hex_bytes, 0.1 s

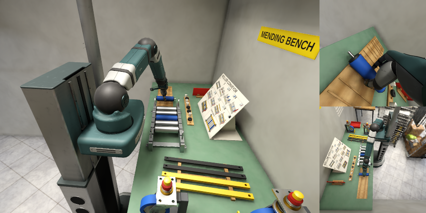R 58 618 1162, 22 98 3, 6 -5 100, 20, tips 15 22 124, 15 71 125, 6 43 69. Base. Camera 654, 1 52 86, 100 -2 0

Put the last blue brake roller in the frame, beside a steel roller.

7EC8057A7800800800F378008008008008008008008007EE800800800
